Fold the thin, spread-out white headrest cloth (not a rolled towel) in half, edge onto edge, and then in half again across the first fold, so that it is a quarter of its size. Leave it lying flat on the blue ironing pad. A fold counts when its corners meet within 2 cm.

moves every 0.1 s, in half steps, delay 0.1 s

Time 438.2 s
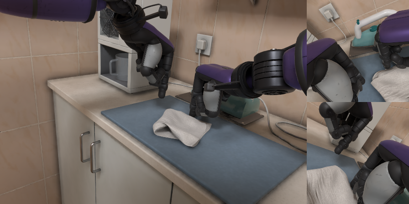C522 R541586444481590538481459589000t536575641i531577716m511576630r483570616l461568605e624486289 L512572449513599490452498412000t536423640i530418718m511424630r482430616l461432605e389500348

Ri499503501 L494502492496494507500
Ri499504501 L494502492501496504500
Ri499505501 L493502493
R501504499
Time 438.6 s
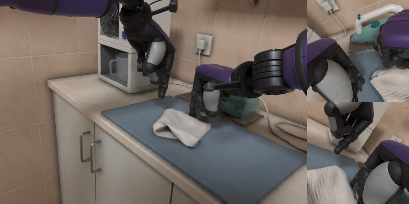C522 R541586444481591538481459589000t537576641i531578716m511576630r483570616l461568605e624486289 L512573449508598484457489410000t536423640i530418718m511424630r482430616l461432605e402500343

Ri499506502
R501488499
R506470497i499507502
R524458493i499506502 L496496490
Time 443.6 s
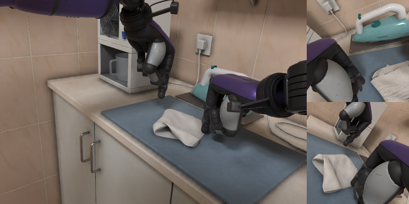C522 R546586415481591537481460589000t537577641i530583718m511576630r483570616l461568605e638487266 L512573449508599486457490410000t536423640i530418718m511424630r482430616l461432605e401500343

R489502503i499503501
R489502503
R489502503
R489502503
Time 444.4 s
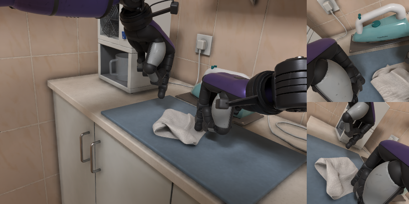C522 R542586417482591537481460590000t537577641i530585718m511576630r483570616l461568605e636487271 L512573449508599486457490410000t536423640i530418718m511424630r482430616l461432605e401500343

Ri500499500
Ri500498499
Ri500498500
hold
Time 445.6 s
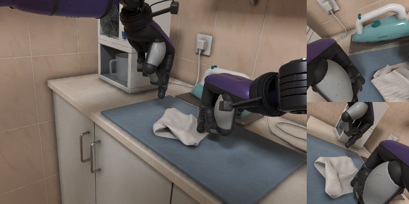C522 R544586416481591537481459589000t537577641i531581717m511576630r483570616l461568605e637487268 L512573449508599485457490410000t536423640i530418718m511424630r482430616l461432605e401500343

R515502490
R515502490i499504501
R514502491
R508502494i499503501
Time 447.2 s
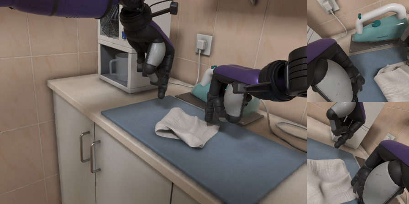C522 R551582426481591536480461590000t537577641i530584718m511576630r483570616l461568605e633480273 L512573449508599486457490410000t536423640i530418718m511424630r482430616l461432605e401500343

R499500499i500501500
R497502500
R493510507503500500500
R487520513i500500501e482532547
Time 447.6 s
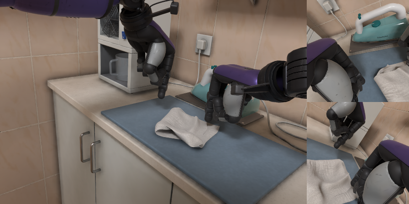C522 R551582426481591537481460589000t537577641i530583717m511576630r483570616l461568605e634482273 L512573449508599485457490410000t536423640i530418718m511424630r482430616l461432605e401500343

R490516510503500500500i500499500e482522541
R496504504i500499500
R499496496
Ri500502501
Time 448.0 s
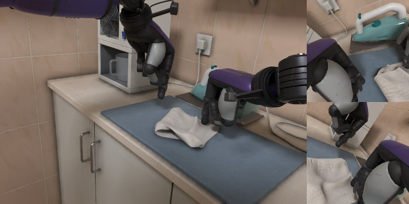C522 R549586429481591538480459589000t537577641i530582717m511576630r483570616l461568605e633485276 L512573449508599485457490410000t536423640i530418718m511424630r482430616l461432605e401500343

hold
hold
R501498499
R501498499i499501500
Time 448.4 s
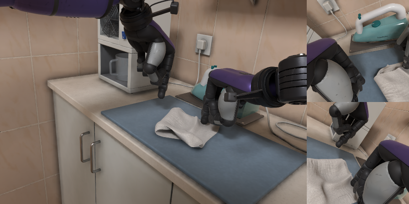C522 R549585429481590538481458589000t537577641i531583718m511576630r483570616l461568605e633485275 L512573449508599486457490410000t536423640i530418718m511424630r482430616l461432605e401500343

hold
hold
hold
hold
hold
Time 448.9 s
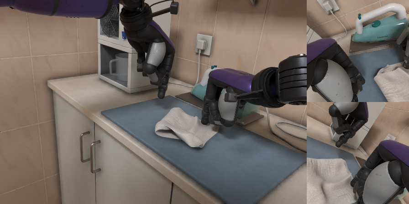C522 R549585429481590538481458589000t537577641i531581717m511576630r483570616l461568605e633485275 L512573449508599486457490410000t536423640i530418718m511424630r482430616l461432605e401500343

R500500497
R500502497
R501502499
R501502499i499504501
hold
R500502497
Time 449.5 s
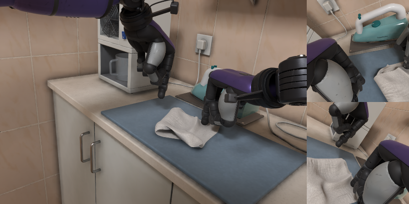C522 R549586429481590538480458589000t537577641i531581717m511576630r483570616l461568605e633486275 L512573449508599486457490410000t536423640i530418718m511424630r482430616l461432605e401500343

Ri499505502
Ri499506502
Ri499506502
Ri499506502
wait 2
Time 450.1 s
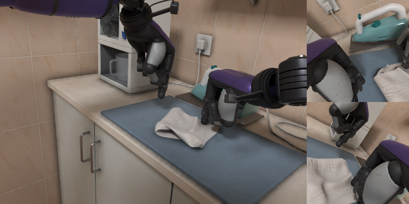C522 R549586429481590538480458589000t537577641i530584718m511576630r483570616l461568605e633486275 L512573449508599486457490410000t536423640i530418718m511424630r482430616l461432605e401500343

hold
R503502497
R507502496i500501500
R511500494
R514502494i500499500
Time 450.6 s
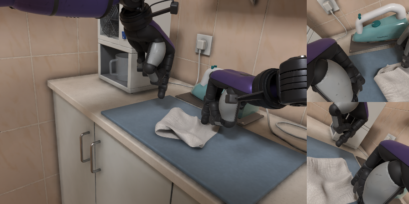C522 R549586429481590538480458589000t537577641i530587719m511576630r483570616l461568605e633486275 L512573449508599486457490410000t536423640i530418718m511424630r482430616l461432605e401500343

R513500493
R513500493i500497499
R514502494i500496499
R514500494i501496499
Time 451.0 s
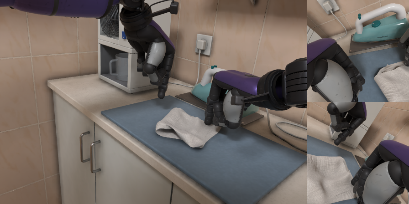C522 R552586428481590539480458589000t537577641i530587719m511576630r483570616l461568605e634487273 L512573449508599486457490410000t536423640i530418718m511424630r482430616l461432605e401500343

R511500494i501496499
Ri501496499
hold
Ri500497499
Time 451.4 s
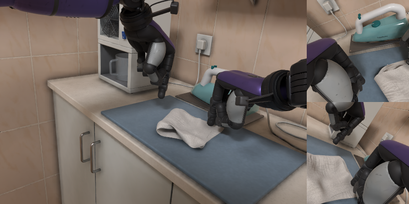C522 R554586427481590539480458589000t537577641i530584718m511576630r483570616l461568605e635487272 L512573449508599486457490410000t536423640i530418718m511424630r482430616l461432605e401500343

Ri500498499
R494500506
R488498524499502499500
R486496528
R490496516499500499500i500501500
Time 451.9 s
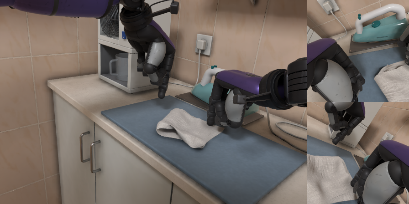C522 R553586430481590538481458589000t537577641i531580716m511576630r483570616l461568605e634486274 L512573449508599486457490410000t536423640i530418718m511424630r482430616l461432605e401500343

hold
Ri499503501
hold
hold
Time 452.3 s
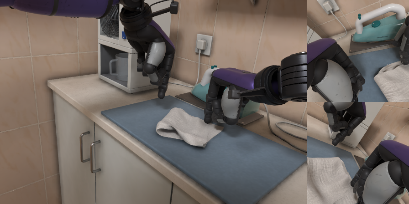C522 R552586432482591537481459589000t537577641i531581717m511576630r483570616l461568605e632483277 L512573449508599486457490410000t536423640i530418718m511424630r482430616l461432605e401500343

hold
R500500497i500499499
Ri500497499
R499502499i501495498
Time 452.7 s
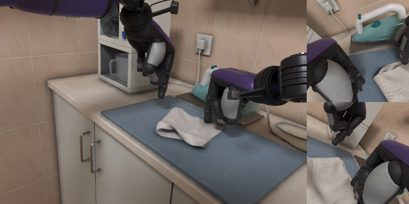C522 R552586432482591538481459589000t537577641i530582717m511576630r483570616l461568605e632484277 L512573449508599486457490410000t536423640i530418718m511424630r482430616l461432605e401500343

R500502497i501494498
Ri501493497
Ri501492497
R500502497i501492497
Ri501493497
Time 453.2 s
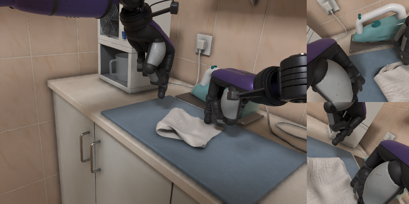C522 R552586432482591538481459589000t537577641i531578715m511576630r483570616l461568605e632484277 L512573449508599486457490410000t536423640i530418718m511424630r482430616l461432605e401500343

Ri501493497
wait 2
R497504497
R492502500
R486502503
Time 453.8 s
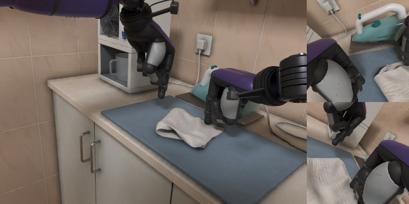C522 R551586432482591538481459589000t537577641i532573714m511576630r483570616l461568605e632485277 L512573449508599486457490410000t536423640i530418718m511424630r482430616l461432605e401500343

R483502506
R483502506i500499500
R483502506i500501500
R485500507
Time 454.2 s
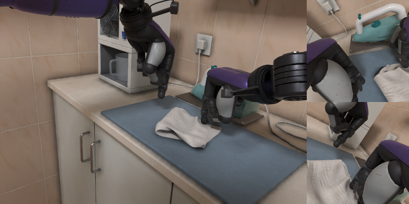C522 R548586434482591537481459589000t537576641i532571713m511576630r483570616l461568605e630484280 L512573449508599486457490410000t536423640i530418718m511424630r482430616l461432605e401500343

R485500507i499502501
R485500507i499504502
R486500506
R485502507i499503501
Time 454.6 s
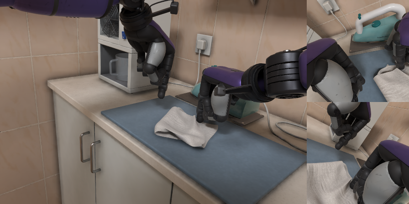C522 R545586436482591537481459589000t537577641i532572713m511576630r483570616l461568605e628483282 L512573449508599486457490410000t536423640i530418718m511424630r482430616l461432605e401500343

R485500507i499503501
R487500504
hold
hold
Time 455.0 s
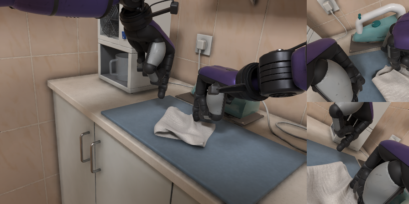C522 R543586437482591537481460589000t537577641i532573713m511576630r483570616l461568605e627483285 L512573449508599486457490410000t536423640i530418718m511424630r482430616l461432605e401500343

hold
hold
L497496492506502497500
Ri500501501 L498496493511506494500
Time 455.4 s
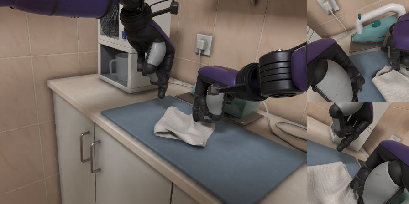C522 R543586437482591538481459589000t537577641i532573713m511576630r483570616l461568605e627484285 L512573449508599486457491410000t536423640i530418718m511424630r482430616l461432605e401500343

L499496496514508491500
Ri500501500 L500496494518512487500
L504498490522516486500
Ri499502500 L505500489522516486500
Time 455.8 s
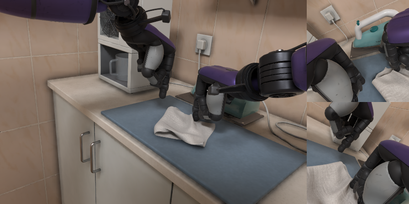C522 R543586437482591538481459589000t537577641i532574714m511576630r483570616l461568605e627484285 L513573449514599499450506413000t536423640i530418718m511424630r482430616l461432605e386499349

L508500489521516484500
Ri500501501 L511502486521518484500e455560512
Ri500499500 L512502484521518484500e461576509
Ri500498500 L517506483520518486500e475570506
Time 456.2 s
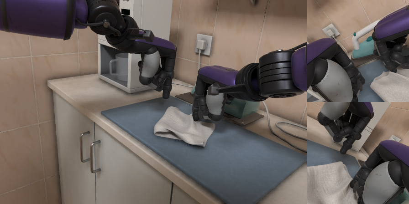C522 R543586437482591538481459589000t537577641i532574714m511576630r483570616l461568605e627484285 L516573448525596515442527423000t536423640i530418718m511424630r482430616l461432605e370503353

L527512478520516486500
Ri500499499 L542518471520516486500
Ri500500499 L549524470517514488500
Ri500501500 L545540471508508491500
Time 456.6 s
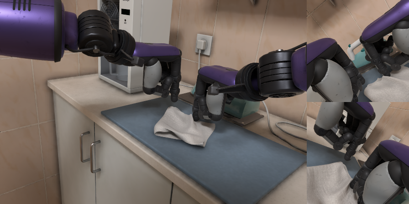C522 R542586437482591538481459589000t537577641i532573713m511576630r483570616l461568605e627484285 L524575445536589527436544437000t536423640i530418718m511424630r482430616l461432605e363513355

L532546478
L513540490
Ri500499500 L501526496
L499514496500500500500
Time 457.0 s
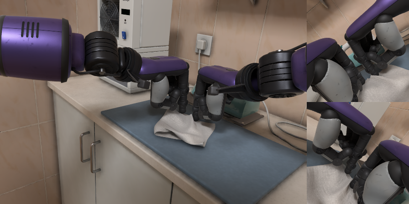C522 R543586437482591538481459589000t537577641i532573713m511576630r483570616l461568605e627484285 L529583442539588528436547439000t536423640i530418718m511424630r482430616l461432605e366523353

hold
hold
hold
Ri500501500 L494500497
L491500497
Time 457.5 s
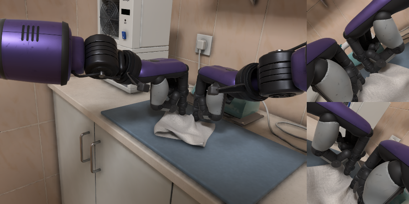C522 R543586437482591538481459589000t537577641i532573713m511576630r483570616l461568605e627484285 L529584442539588528436547439000t536423640i530418718m511424630r482430616l461432605e366524353

L487500499
L484502499
L483502500
L483502500497500500500
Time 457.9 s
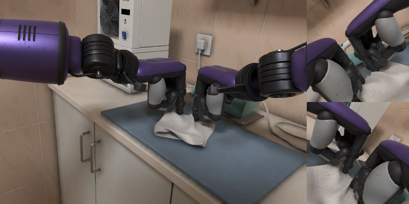C522 R543586437482591538481459589000t537577641i532573713m511576630r483570616l461568605e627484285 L527584443539588528436548439000t536423640i530418718m511424630r482430616l461432605e364524354

L486502500
Ri500499500 L491500497
L496500496
Li499498501
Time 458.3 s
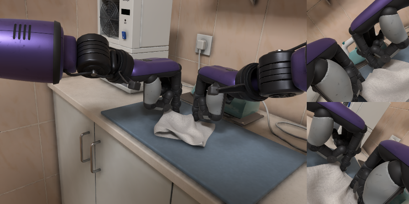C522 R543586437482591538481459589000t537577641i532573713m511576630r483570616l461568605e627484285 L524584443539588527437547439000t536423640i530418718m511424630r482430616l461432605e361524354

hold
hold
hold
R503476497i499501500 L499478496
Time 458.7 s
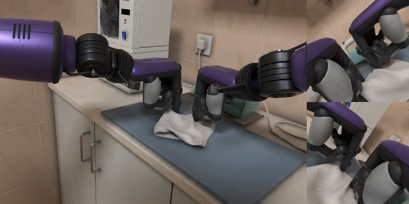C522 R542586437482591538481459589000t537577641i532573713m511576630r483570616l461568605e627484285 L524584444539588527437547439000t536423640i530416718m511424630r482430616l461432605e361524354

R501452493 L497458494
R498438470i499504502 L490446485500500503500i500501500
R492446442i498509504 L481454473
R485468421i498508504 L473470465
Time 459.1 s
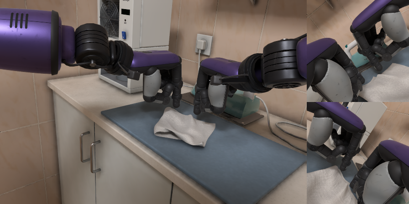C522 R543578435481591538481458589000t537577641i532575714m511576630r483570616l461568605e628479281 L523577443539588527436547439000t536423640i530415718m511424630r482430616l461432605e360519355

R472488411i499505502 L465490455
R453500413497498500500 L462500447
R441504420 L464502437
R440512433 L472506431
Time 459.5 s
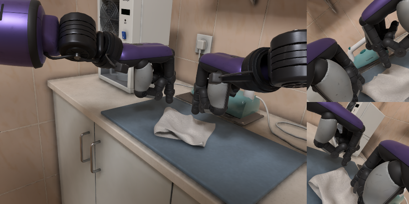C522 R537573417482590540482457589000t537577641i530582717m511576630r483570616l461568605e634479270 L516572435538588529437548439000t536423640i530416718m511424630r482430616l461432605e349519355

R445516444 L482510432
R455516457e475480537 L491512441
R466512469e474474539 L495510453
R480506483e475474534 L498506473
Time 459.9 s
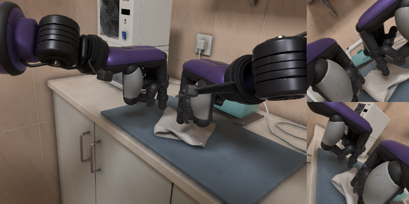C522 R526575405482590539482458589000t537577641i530582717m511576630r483570616l461568605e634480271 L511573422539587529438548439000t536423640i530416718m511424630r482430616l461432605e341523355

Re482484527
hold
hold
hold
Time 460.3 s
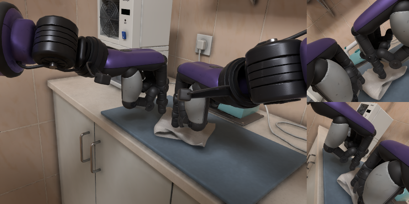C522 R523577403482591538481459589000t537577641i530582717m511576630r483570616l461568605e633477272 L511574419538588528436547439000t536423640i530416718m511424630r482430616l461432605e340522354

hold
R500498497
R499496496
R499496496 L499498496
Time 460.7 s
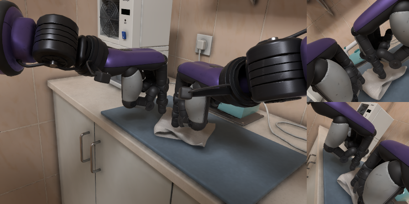C522 R523577403482591538481459589000t537577641i530582717m511576630r483570616l461568605e632477272 L511574419538588527436546439000t536423640i530416718m511424630r482430616l461432605e340522355

hold
hold
hold
R494500494
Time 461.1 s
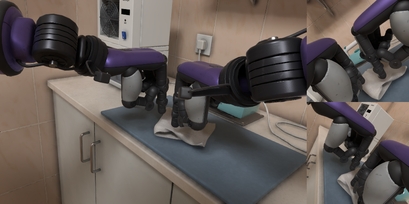C522 R523576403482591538481459589000t537577641i530582717m511576630r483570616l461568605e633477272 L511574418538588527436546439000t536423640i530416718m511424630r482430616l461432605e340522355

R487502490
R481508488
R480514489e481500537
R486522492e475492540
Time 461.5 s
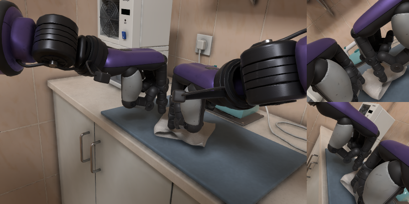C522 R520578401482591538481459589000t537577641i530582717m511576630r483570616l461568605e632477273 L511574418538588527436546439000t536423640i530416718m511424630r482430616l461432605e340522355

R491526497e481500537
R497526503e481506537
R502522507e479502536
R504512513e481496531
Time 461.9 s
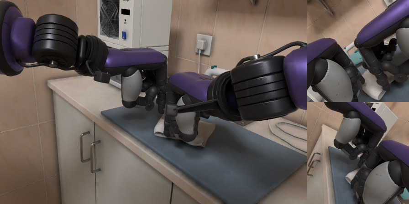C522 R519584402482591538481459589000t537577641i530582717m511576630r483570616l461568605e629477278 L511574418538588527436546439000t536423640i530416718m511424630r482430616l461432605e340522355

R504500515e478490531
R504496513e476488530
R504498510500500500500
hold
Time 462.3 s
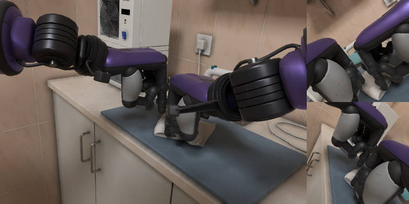C522 R519585405481591537480459589000t537577641i530582717m511576630r483570616l461568605e627475280 L511574418538588527436546439000t536423640i530416718m511424630r482430616l461432605e340522355

hold
hold
hold
hold
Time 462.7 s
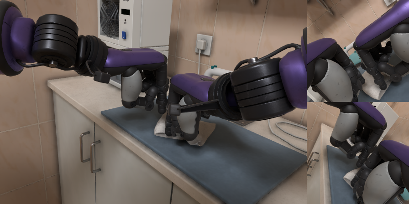C522 R520585406481591538481459589000t537577641i530582717m511576630r483570616l461568605e627475280 L511574418538588527436546439000t536423640i530416718m511424630r482430616l461432605e340522355

hold
R500498500
hold
R501500499
hold
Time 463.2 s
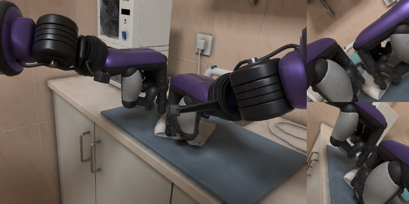C522 R520585406481591538481459589000t537577641i530582717m511576630r483570616l461568605e627475281 L511574418538588527436546439000t536423640i530416718m511424630r482430616l461432605e340522355

R500498497
hold
hold
R500500497
hold
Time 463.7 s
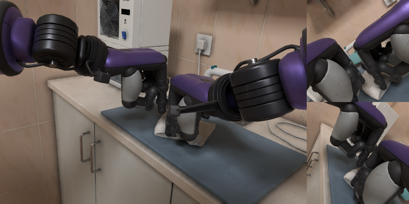C522 R520585406481591538481459589000t537577641i530582717m511576630r483570616l461568605e627475281 L511574418538588527436546439000t536423640i530416718m511424630r482430616l461432605e340522355

R500500497
R500502497
hold
R501502499i500502501
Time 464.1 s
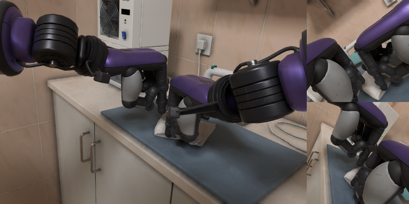C522 R520586406481591538481459589000t537577641i530582718m511576630r483570616l461568605e627476281 L511574418538588527436546439000t536423640i530416718m511424630r482430616l461432605e340522355

hold
hold
Ri499502501
hold
hold
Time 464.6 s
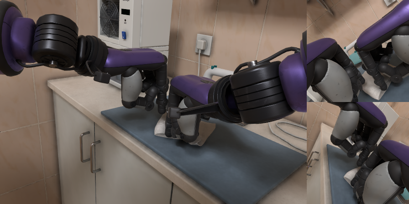C522 R520586406481591538481459589000t537577641i530583718m511576630r483570616l461568605e627476281 L511574418538588527436546439000t536423640i530416718m511424630r482430616l461432605e340522355

R500502500
Ri499503501
L504502496
Ri499504501 L513506490
L521512484501502499500
